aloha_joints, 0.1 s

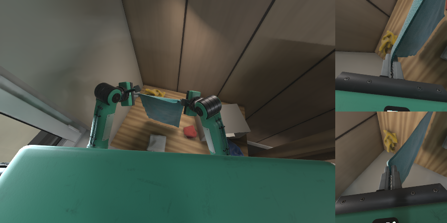R joints 9 5 -26 134 9 -93 122, 491 -57 1218, 62 36 -69, -77 10 -63, 4. L joints 10 17 -10 133 24 -94 -63, 527 193 1219, 63 -27 -73, -77 -11 -63, 3. Torso joints 926. Base. Head 3 58. Camera 121 5 1703, 53 3 -85, 5 -100 0
[0.175, 0.296, -0.170, 2.325, 0.418, -1.645, -1.097, 0.03, 0.155, 0.090, -0.459, 2.346, 0.160, -1.631, 2.124, 0.03, 0.926, 0.000, 0.000, 0.000, 0.052, 1.012]

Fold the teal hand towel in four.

[0.158, 0.312, -0.164, 2.366, 0.444, -1.698, -1.091, 0.02, 0.138, 0.086, -0.486, 2.383, 0.141, -1.684, 2.158, 0.05, 0.927, 0.000, 0.000, 0.000, 0.050, 1.011]
